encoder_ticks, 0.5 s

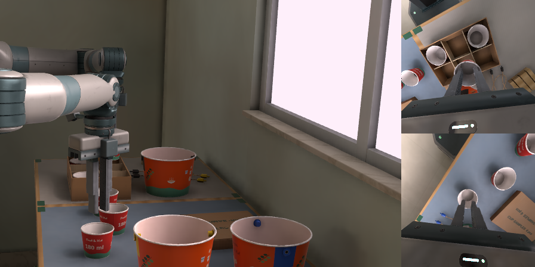R joints 106 78 -107 137 -90 86 -61, 394 -383 113, 1 0 -100, 87 50 1, 18. L joints 85 35 -80 123 90 -99 72, 485 130 133, -1 1 -100, 27 96 0, 32. Torso joints 618. Base. Camera 246 -1674 557, 27 94 -21, 96 -27 5
3248,2937,827,3612,1025,3027,1353,18,3011,2452,1140,3453,3076,926,2867,32,618,0,0,2048

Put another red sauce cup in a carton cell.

3248,2937,827,3612,1025,3026,1352,18,3008,2435,1139,3445,3070,930,2874,35,618,0,0,2048
